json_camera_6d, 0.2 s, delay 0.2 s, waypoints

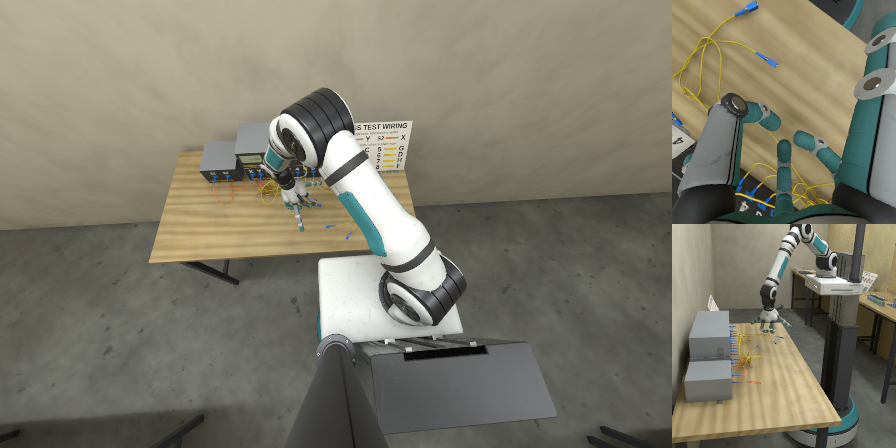R -130 -76 947, 29 47 83, -91 -12 39, 23, tips 0 -20 133, 113 -37 129, 11 16 133, -11 16 133, -113 -37 129. Base. Camera 950, 0 -41 -91
{"arm": {"position": [-0.130, -0.076, 0.947], "rotation": [-0.285, 0.873, -0.396, -0.912, -0.121, 0.391], "gripper": 0.023, "thumb": [0.000, -0.020, 0.133], "index": [0.113, -0.037, 0.129], "middle": [0.011, 0.016, 0.133], "ring": [-0.011, 0.016, 0.133], "little": [-0.113, -0.037, 0.129]}, "base": [0.000, 0.000, 0.000]}

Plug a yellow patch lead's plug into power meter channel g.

{"arm": {"position": [-0.130, -0.075, 0.946], "rotation": [-0.283, 0.875, -0.393, -0.913, -0.119, 0.391], "gripper": 0.024, "thumb": [0.000, -0.020, 0.132], "index": [0.113, -0.037, 0.129], "middle": [0.011, 0.016, 0.133], "ring": [-0.011, 0.016, 0.133], "little": [-0.114, -0.037, 0.129]}, "base": [0.018, -0.027, 0.000]}
